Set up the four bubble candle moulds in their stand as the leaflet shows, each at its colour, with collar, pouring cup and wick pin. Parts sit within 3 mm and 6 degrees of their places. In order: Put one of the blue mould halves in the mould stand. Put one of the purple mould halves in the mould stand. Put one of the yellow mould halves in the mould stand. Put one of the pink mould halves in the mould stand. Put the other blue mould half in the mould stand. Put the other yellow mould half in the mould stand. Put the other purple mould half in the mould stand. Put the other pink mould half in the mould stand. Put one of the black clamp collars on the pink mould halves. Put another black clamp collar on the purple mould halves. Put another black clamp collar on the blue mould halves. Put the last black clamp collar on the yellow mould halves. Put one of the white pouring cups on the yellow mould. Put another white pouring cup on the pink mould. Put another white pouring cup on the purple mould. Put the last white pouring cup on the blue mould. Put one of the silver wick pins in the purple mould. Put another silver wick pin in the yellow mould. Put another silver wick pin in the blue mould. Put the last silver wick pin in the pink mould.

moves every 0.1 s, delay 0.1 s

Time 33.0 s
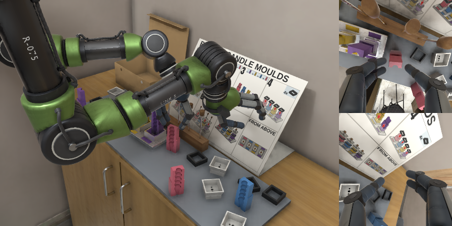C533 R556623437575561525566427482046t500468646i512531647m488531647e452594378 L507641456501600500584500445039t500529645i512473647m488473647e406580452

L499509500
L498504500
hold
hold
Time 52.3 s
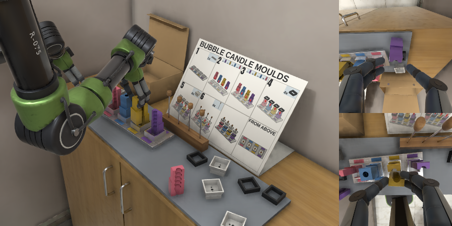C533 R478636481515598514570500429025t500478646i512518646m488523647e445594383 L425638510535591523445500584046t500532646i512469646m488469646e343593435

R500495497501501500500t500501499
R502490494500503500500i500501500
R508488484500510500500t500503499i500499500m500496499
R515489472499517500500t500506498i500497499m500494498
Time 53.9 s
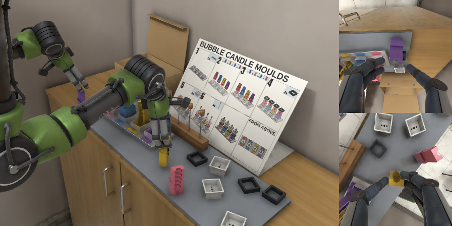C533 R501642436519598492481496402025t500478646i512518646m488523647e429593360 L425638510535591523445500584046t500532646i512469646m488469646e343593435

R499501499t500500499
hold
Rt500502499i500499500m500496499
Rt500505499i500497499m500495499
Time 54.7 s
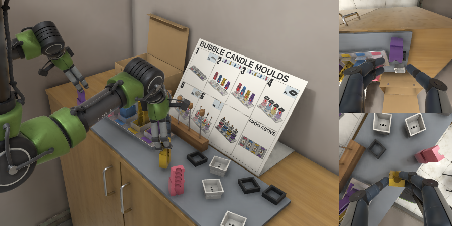C533 R501643436520598492481496402021t500480645i512514645m488523647e429593360 L425638510535591523445500584046t500532646i512469646m488469646e343593435

R499508499501500499500t500503499i500502501m500493498
R499507499t500501500i500504501m500494498
Rt500501500i500504501
R499502499t500500501m500495499
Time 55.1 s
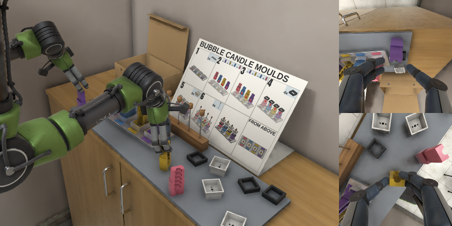C533 R501646436521598493481497402023t500479645i512516645m488523647e428593359 L425638510535591523445500584046t500532646i512469646m488469646e343593435

Rm500496499
Rm500497499
Rt500501499i500501500
hold
Rm500498499
R499499499t500501500m500499500
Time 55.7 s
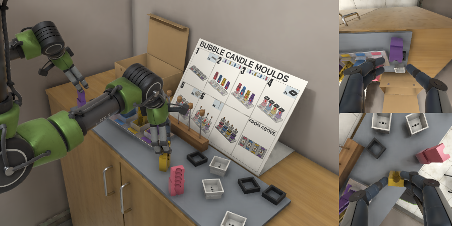C533 R501646436521598493481497402026t500477646i512518646m488522647e428593359 L425638510535591523445500584046t500532646i512469646m488469646e343593435

Rt500500501m500501500
R499498499t500498501i500502500m500502500
Rt500497500i500503500m500504500
R500494499t500495500i500505500m500505500
R500489499t500492499i500510500m500508500
R500485500500501501500i500510501m500506500
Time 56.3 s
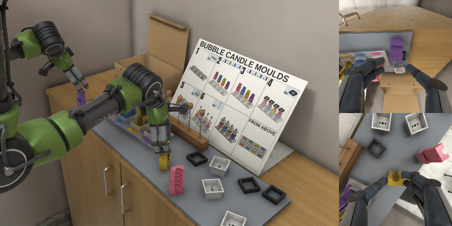C533 R501646436521598493481497402032t500474646i512521646m488525647e428593358 L425638510535591523445500584046t500532646i512469646m488469646e343593435

R500485500501502503500
R500484499503507509500t500499500m500501500
R501484498506512515500
R502486498506514516500
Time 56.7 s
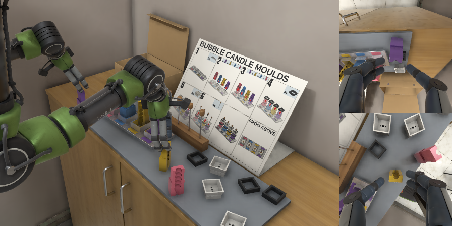C533 R501641436517598494479497402046t500467646i512530647m488531647e429593360 L425638510535591523445500584046t500532646i512469646m488469646e343593435

R502489499505511514500
R500493499503507508500
R500496499502503504500
hold
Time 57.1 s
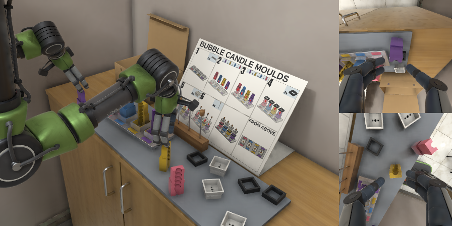C533 R501637436500600499466499406046t500468646i512530647m488531647e431594364 L425638510535591523445500584046t500532646i512469646m488469646e343593435

hold
hold
hold
R499502500t500502500i500498500m500499500
R499504500500499499500t500507498i500495499m500495499
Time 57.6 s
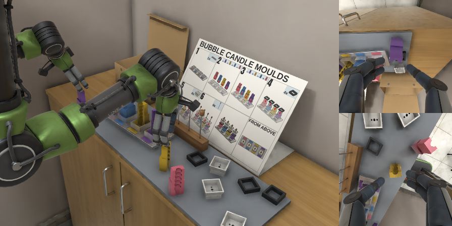C533 R502637435499600500465500406046t500468646i512530647m488531647e431594364 L425638510535591523445500584046t500532646i512469646m488469646e343593435

R498510499t500503499i500497499m500498499
R498515499t500501500i500499500m500499500
R499519499t500498501
R499519499i500502501
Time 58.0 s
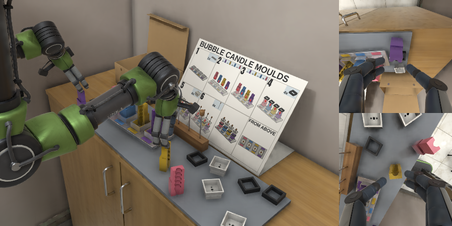C533 R501640436500600500466500406039t500472645i512527646m488528646e430594363 L425638510535591523445500584046t500532646i512469646m488469646e343593435

R499515499i500501500
R499510499
hold
hold
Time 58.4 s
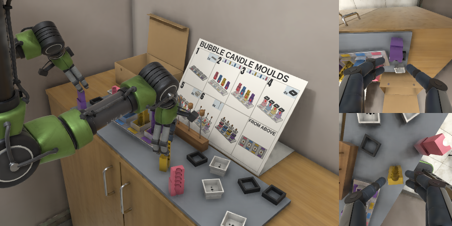C533 R501645436500600500466500406041t500470646i512529647m488529646e430594363 L425638510535591523445500584046t500532646i512469646m488469646e343593435

hold
hold
Rt500505500i500495500m500495500 L499499499
hold
Rt500505500m500495500 L499498499
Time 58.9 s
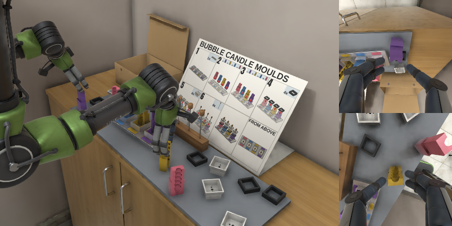C533 R501646436500600500466500406038t500472646i512527646m488527646e430594363 L425638510535591523445500584046t500532646i512469646m488469646e343593435

Rt500505500i500495500m500495500
Rt500503499i500498499m500498499
Rt500512496i500491498m500492498
Rt500518493i500487496m500487496
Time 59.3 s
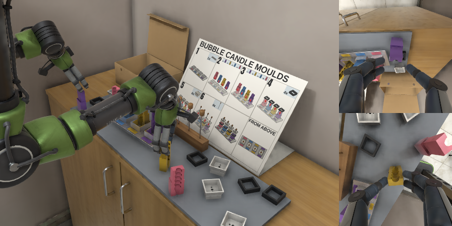C533 R501646436500600500466500406029t500477645i512523646m488523646e430594363 L425638510535591523445500584046t500532646i512469646m488469646e343593435

Ri500486496m500486496
R499494499t500516494i500485495
R498487501500499500500t500515495i500486496
R494478508500494500500t500514495m500488496
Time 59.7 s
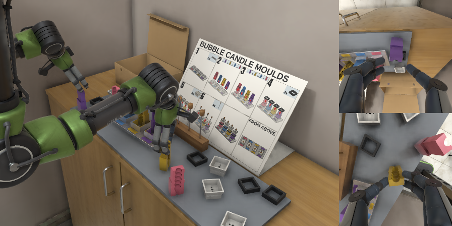C533 R501645436500600500466500406025t500479644i512522646m488521646e430594363 L425638510535591523445500584046t500532646i512469646m488469646e343593435

R489473519500486500500i500487496
R480475535500474500500t500513496m500489497
R472480550500464500500
R465484562500455501500
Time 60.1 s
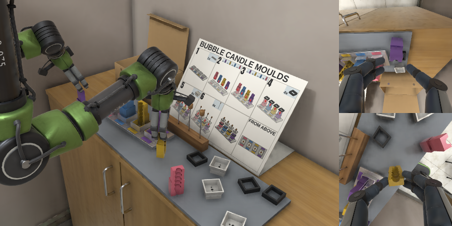C533 R497637443500600500485500401025t500479644i512522646m488521646e433594365 L425638510535591523445500584046t500532646i512469646m488469646e343593435

R461485569500450501500t500513496i500488497
R460485571501449501500
R461486568501451501500t500512496i500489497m500490497
R467494556501459501500t500511496m500491497
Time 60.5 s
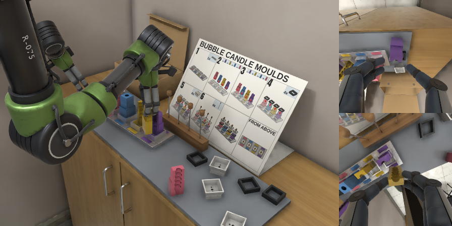C533 R486633466501600499540499408025t500479644i512522646m488521646e444594378 L425638510535591523445500584046t500532646i512469646m488469646e343593435

R475504542500468501500t500511497i500490497
R484511525500480501500t500510497m500492498
R492513512
R497509503
